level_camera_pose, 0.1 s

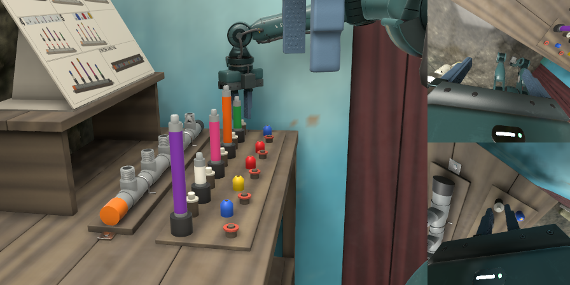R 62 302 1227, 0 100 0, 87 0 49, 26. L 77 43 407, 0 100 0, -2 0 100, 110. Base. Camera 365, -1 29 96, 100 4 0
R516576557500600500587500549026 L519511352500600500498500600110 B500500500

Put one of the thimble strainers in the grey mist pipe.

R516578557500600500587500549026
